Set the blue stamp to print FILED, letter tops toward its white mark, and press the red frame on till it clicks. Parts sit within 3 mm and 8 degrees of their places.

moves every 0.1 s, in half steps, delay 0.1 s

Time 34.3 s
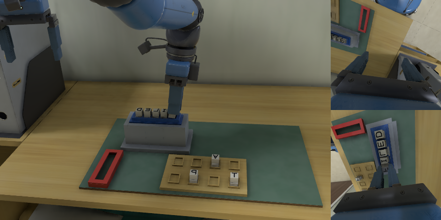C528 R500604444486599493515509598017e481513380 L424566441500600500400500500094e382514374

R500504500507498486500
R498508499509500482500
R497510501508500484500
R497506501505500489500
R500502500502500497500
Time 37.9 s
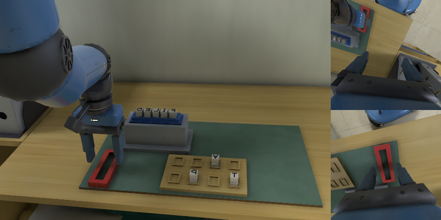C528 R460620418500600500401500517057e461530345 L424566441500600500400500500094e382514374

R500520500
R500520500
R500516500
R500510500
R500506500
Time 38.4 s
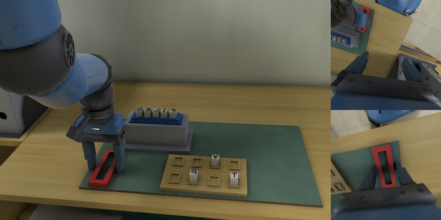C528 R460625418500600500401500517057e461530347 L424566441500600500400500500094e382514374

hold
hold
hold
R500498500500500500473
hold
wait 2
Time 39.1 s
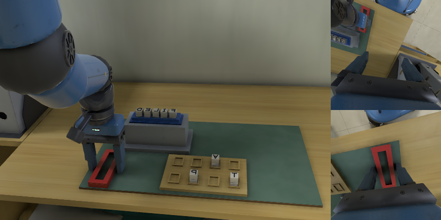C528 R460625418500600500401500517050e461530348 L424566441500600500400500500094e382514374

hold
hold
R501490498500502500500
R500472500500506500500
R504450505501520503500
